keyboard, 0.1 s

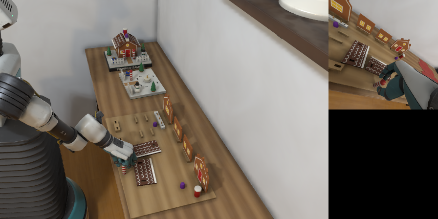R -125 891 829, -1 100 0, 100 1 4, 23, tips 15 28 125, 24 66 125, 7 66 126, -10 40 66, -21 39 60. Base. Camera 955, 2 60 80, 100 -3 0

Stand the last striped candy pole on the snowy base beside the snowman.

> f4 x4 thumb 0 1 -1 index 0 1 0
